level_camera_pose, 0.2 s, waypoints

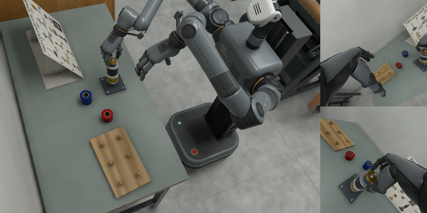R -77 1074 857, 1 100 0, -72 0 -70, 29, tips 17 15 124, 26 77 125, 6 44 75, -13 40 67. L 92 822 641, 0 100 0, 91 0 41, 96, tips 17 13 122, 29 -106 123, 6 -107 125, -18 -107 121. Base. Camera 2058, 12 86 50, 99 -14 0
R481768464501600500428500430029t500500500i500500500m500500500r500500500 L523706410500600500591500541096t500500500i500500500m500500500r500500500 B500500500

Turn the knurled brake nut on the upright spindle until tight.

R480768464500600499460499408030
